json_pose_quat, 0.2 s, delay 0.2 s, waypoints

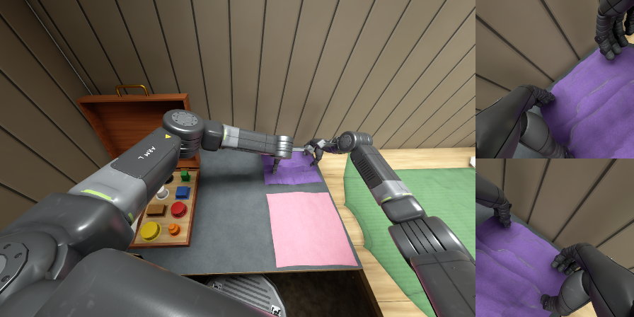R 641 -123 862, -6 14 -99, 89 46 1, 50, tips 15 14 124, 21 79 125, 4 79 125, -12 80 121, -28 82 109. L 583 28 850, 0 1 -100, -96 -29 -1, 96, tips 15 10 124, 21 -103 125, 4 -105 125, -13 -105 121, -28 -103 103. Base. Head 18 48. Camera 75 24 1428, 62 21 -75, 31 -95 -1
{"right": {"position": [0.641, -0.123, 0.862], "rotation": [0.063, -0.519, -0.851, -0.042], "gripper": 0.050, "thumb": [0.015, 0.014, 0.124], "index": [0.021, 0.079, 0.125], "middle": [0.004, 0.079, 0.125], "ring": [-0.012, 0.080, 0.121], "little": [-0.028, 0.082, 0.109]}, "left": {"position": [0.583, 0.028, 0.850], "rotation": [0.006, -0.802, 0.597, 0.003], "gripper": 0.096, "thumb": [0.015, 0.010, 0.124], "index": [0.021, -0.103, 0.125], "middle": [0.004, -0.105, 0.125], "ring": [-0.013, -0.105, 0.121], "little": [-0.028, -0.103, 0.103]}, "base": [0.000, 0.000, 0.000], "head": [0.316, 0.839]}

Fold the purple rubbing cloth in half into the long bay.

{"right": {"position": [0.642, -0.123, 0.862], "rotation": [0.062, -0.519, -0.851, -0.039], "middle": [0.004, 0.080, 0.125], "ring": [-0.013, 0.080, 0.121]}, "left": {"position": [0.583, 0.028, 0.834], "rotation": [0.002, -0.804, 0.595, 0.009], "gripper": 0.095, "thumb": [0.015, 0.008, 0.124], "index": [0.021, -0.102, 0.125], "middle": [0.004, -0.103, 0.125], "ring": [-0.013, -0.103, 0.121], "little": [-0.028, -0.102, 0.104]}, "head": [0.318, 0.836]}
